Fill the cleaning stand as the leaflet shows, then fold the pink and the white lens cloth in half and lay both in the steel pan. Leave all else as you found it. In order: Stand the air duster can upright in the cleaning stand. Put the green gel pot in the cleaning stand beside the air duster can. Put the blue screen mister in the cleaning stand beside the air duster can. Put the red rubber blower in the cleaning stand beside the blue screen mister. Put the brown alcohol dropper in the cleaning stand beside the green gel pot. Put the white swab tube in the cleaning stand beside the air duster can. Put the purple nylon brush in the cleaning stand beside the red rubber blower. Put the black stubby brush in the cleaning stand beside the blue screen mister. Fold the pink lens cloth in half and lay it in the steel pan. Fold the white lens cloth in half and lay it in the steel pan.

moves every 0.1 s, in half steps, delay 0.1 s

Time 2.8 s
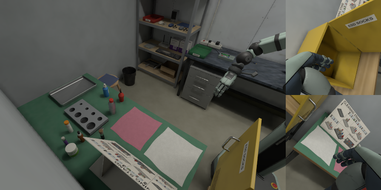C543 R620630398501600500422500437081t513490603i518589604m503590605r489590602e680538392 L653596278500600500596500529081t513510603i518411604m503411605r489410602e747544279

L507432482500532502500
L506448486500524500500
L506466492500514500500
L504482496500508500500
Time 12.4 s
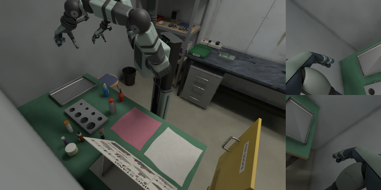C543 R409630554500600499407500463081t513489603i520589604m505590605r491534556e465538530 L406582425500600500597500477081t513511603i520411604m505411605r492466555e498543401

R500504496
R498512490498498496500
R497520480496494494500e488506512
R495528470494492492500e486508518
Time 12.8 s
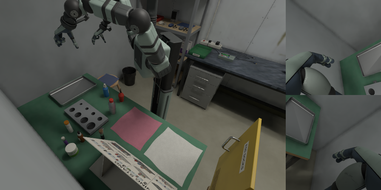C543 R408632552503600498408502461081t513489603i520589604m505590605r491534556e464538530 L405582425500600500597500477081t513511603i520411604m505411605r492466555e498543401

R493536458492490490500e479512519
R491546448492488488500e473516523
R490550438490488486500e471520525
R492550428488486486500e467524529
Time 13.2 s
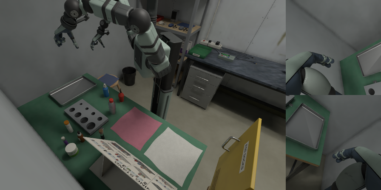C543 R406641542511599493412507454081t513489603i520589604m505590605r491534556e460541535 L406582425500600500597500477081t513511603i520411604m505411605r492466555e498542401

R496550418486484486500e465528531
R499546410486482486500e465530535
R499540404486482488500e467534535
R499530402486482492500e469536535
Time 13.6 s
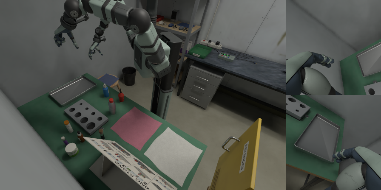C543 R405652524524596486419511442081t513489603i520589604m505590605r491534556e453546542 L405582425500600500597500477081t513511603i520411604m505411605r492466555e498542401

R497520406488480496500e469538533
R492512414492478500500e471538531
R488504424496478506500e475538529
R480496433500478512500e477536527
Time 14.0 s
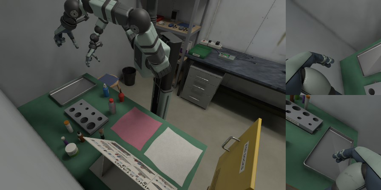C543 R403656504529594483430509429081t513489603i520589604m505590605r491534556e447554549 L406582425500600500597500477081t513511603i520411604m505411605r492466555e498543401

R474488445504478516500e479534523
R467482457507478520500e483530520
R467476467509480522500e486528516
R467472475509482522500e488524516
